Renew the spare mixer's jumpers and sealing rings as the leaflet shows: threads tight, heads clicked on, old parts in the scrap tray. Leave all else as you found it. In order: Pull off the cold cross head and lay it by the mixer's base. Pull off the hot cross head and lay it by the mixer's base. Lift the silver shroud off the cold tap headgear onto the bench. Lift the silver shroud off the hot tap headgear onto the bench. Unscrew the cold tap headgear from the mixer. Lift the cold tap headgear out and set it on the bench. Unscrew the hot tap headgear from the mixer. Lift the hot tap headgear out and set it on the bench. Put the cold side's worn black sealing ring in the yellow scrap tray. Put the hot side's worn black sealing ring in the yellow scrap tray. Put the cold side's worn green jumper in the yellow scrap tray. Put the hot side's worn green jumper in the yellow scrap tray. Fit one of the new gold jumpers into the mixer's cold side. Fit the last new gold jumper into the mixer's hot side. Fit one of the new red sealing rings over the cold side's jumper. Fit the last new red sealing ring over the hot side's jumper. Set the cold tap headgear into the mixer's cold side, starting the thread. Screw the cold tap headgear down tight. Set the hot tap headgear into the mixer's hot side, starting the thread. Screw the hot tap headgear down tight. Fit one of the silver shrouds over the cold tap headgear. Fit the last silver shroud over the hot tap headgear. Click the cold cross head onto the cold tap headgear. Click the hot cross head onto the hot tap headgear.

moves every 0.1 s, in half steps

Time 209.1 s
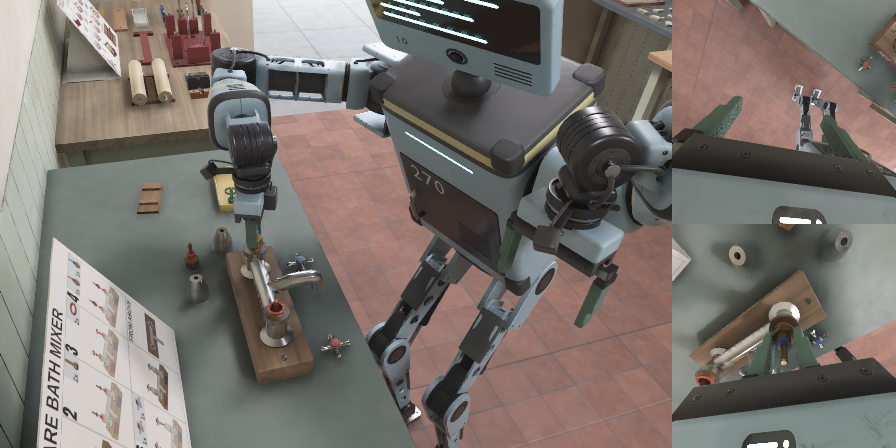C537 R474679468500600500517500599027e457626543 L578625382500600500439500579110e654582386

R500500500501606499500
R500500500501604499500
R500500500500606500500e500492500
R499500499500606500500
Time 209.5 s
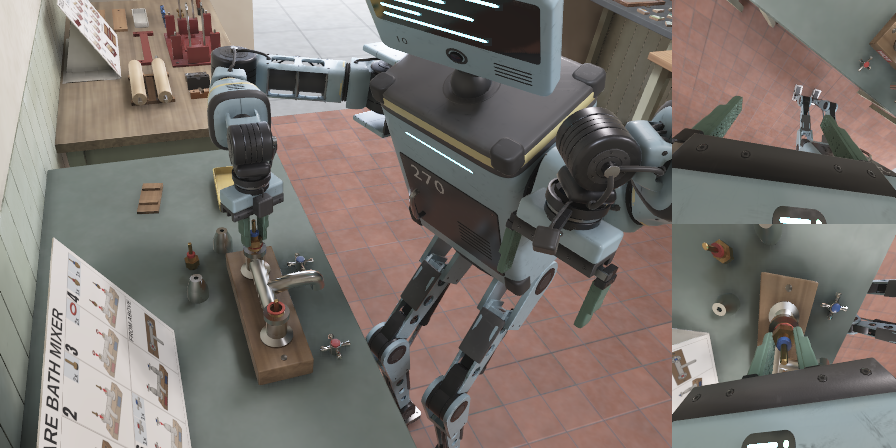C537 R474679468500600500583500556027e458625543 L578625382500600500439500579110e654582386

R499500499501606499500
R499500499500604500500
R499500499500604500500e500494503
R499500499500606500500
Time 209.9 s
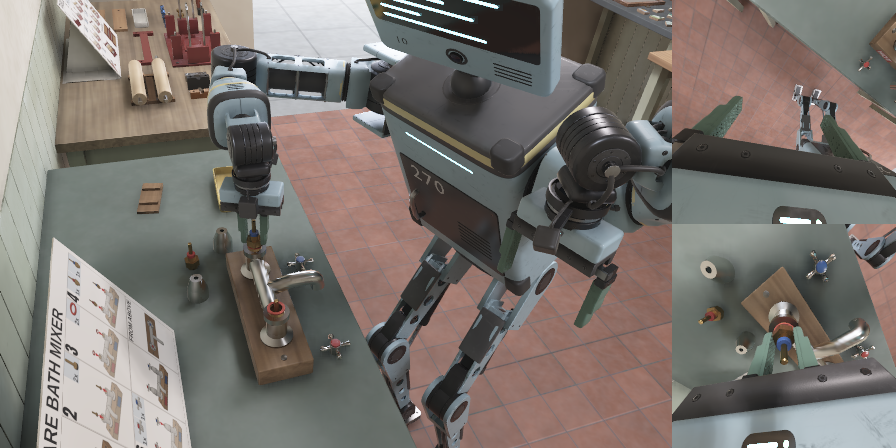C537 R474679468500600500598500480027e458624543 L578625382500600500439500579110e654582386

R499500499500598500500
R499500499500572500500
R499500499500548500500
R499500499500540500500
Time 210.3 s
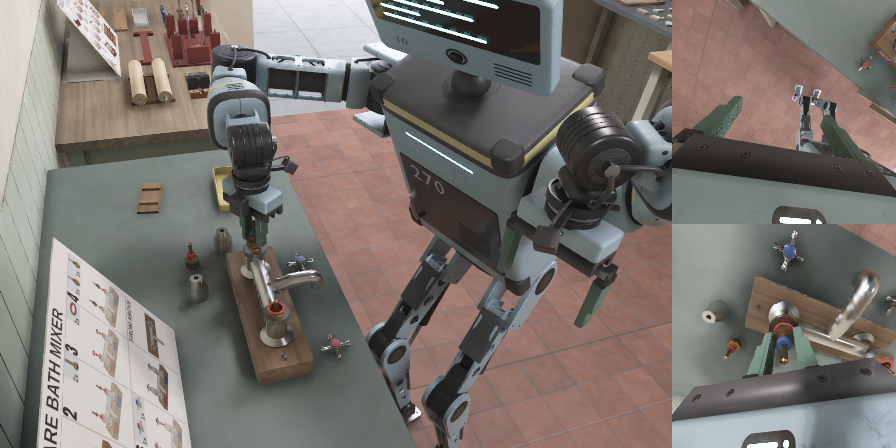C537 R474679468500600500576500435027e458624543 L578625382500600500439500579110e654582386

R499500499500538500500
R499500499500536500500e500494503
R499500499500536500500
R499500499500538500500
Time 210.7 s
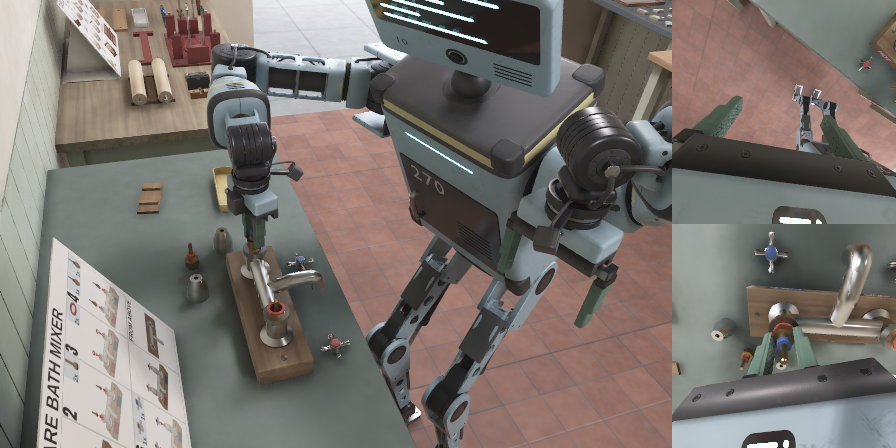C537 R474679468501600500554500416027e458623543 L578625382500600500439500579110e654582386

R499500499500538500500
R499500499499536501500
R499500499499536501500
R499500499500538500500
